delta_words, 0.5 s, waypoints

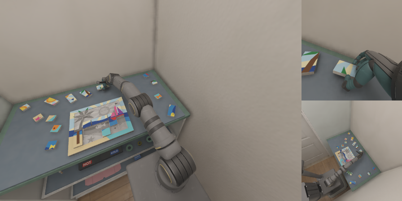R -367 553 638, -53 85 -5, -31 -14 94, 24, tips 13 14 91, 13 65 92, 5 37 57. Base. Camera 583, 0 74 67, 100 0 0

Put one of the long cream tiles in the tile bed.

R left 6 up 25 near 54 cw 31 close 15t500507498i501492498m500500496 B500500500
